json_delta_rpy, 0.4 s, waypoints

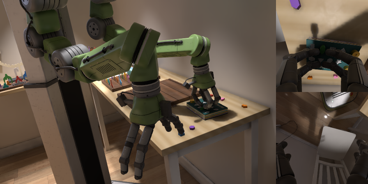R 415 -368 120, 0 0 -100, 29 96 0, 126, tips 19 -94 133, 18 94 134, -18 95 134, -18 -94 134. L 484 113 17, 7 6 -100, -69 73 0, 13, tips 18 16 131, 18 -14 131, -18 -10 130, -18 8 131. Base. Camera 593 -839 454, -36 87 -34, 93 33 -16

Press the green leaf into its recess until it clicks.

{"right": {"position": {"x": -0.1, "y": -0.1, "z": 0.0}, "thumb": {"thumb_x": 0.0, "thumb_y": 0.1, "thumb_z": 0.1}, "index": {"index_x": 0.0, "index_y": -0.3, "index_z": -0.4}, "middle": {"middle_x": 0.0, "middle_y": -1.0, "middle_z": 0.0}, "ring": {"ring_x": 0.0, "ring_y": -0.3, "ring_z": -0.2}}, "left": {"position": {"x": -0.4, "y": 1.4, "z": 6.1}, "rotation": {"roll": 1.8, "pitch": -1.9, "yaw": 0.0}, "grip": 0.12, "thumb": {"thumb_x": 0.0, "thumb_y": 0.0, "thumb_z": -1.0}, "index": {"index_x": 0.0, "index_y": -2.0, "index_z": -0.1}, "middle": {"middle_x": 0.0, "middle_y": -5.1, "middle_z": 0.3}, "ring": {"ring_x": 0.0, "ring_y": 7.1, "ring_z": 0.3}}}
